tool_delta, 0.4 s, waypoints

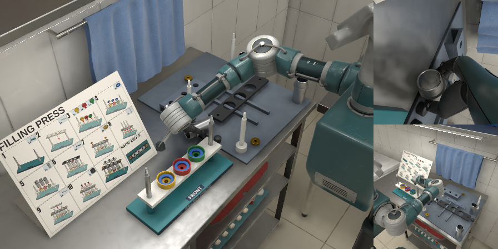R 21 1002 1054, 65 71 27, -52 16 84, 37, tips 15 22 124, 24 73 125, 7 74 125, -10 41 57, -22 42 51. Base. Camera 1036, -1 68 73, 100 1 0

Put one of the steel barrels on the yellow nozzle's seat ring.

R491499487500500500485t502523494i499489498m500488497r500502499l501499501 B500500500
